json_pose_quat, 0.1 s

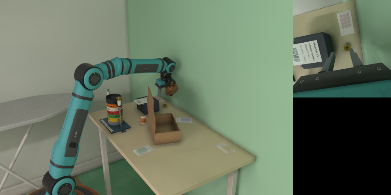R 861 99 97, 2 25 -97, 100 -10 -1, 45. Camera -273 -1287 870, 54 74 -41, 80 -60 -3
{"arm": {"position": [0.861, 0.099, 0.097], "rotation": [0.089, -0.735, -0.665, -0.093], "gripper": 0.045}}

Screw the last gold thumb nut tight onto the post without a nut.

{"arm": {"position": [0.879, 0.099, 0.057], "rotation": [0.091, -0.696, -0.706, -0.091]}}
